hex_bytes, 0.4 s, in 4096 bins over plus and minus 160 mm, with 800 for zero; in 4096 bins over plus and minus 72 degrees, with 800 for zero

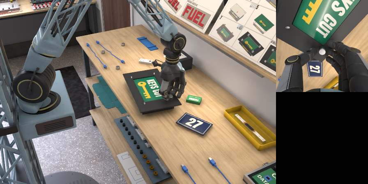R 139 788 1103, 0 100 0, 65 0 76, 31, tips 0 -28 176, 30 26 178, 0 27 178, -30 26 178. Camera 869, -1 57 82, 100 2 0

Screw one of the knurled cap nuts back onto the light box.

7EE7FA7FF7FE7FE352CB7800800800800800800800800800800800800
